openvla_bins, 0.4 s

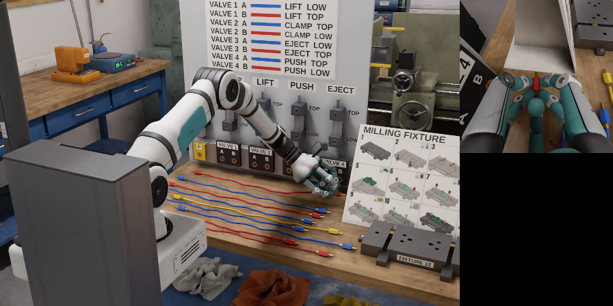R 318 121 1671, 73 69 -2, -69 72 -9, 21, tips 0 -25 147, 23 -7 147, 6 8 145, 12 -17 93, -10 -4 145. Base. Camera 799, -3 -93 -38

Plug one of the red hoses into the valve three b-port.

115 112 126 127 78 130 9 128 128 128 128 128 128 128 128 128 128 128 128 128 128 128 128 128 128
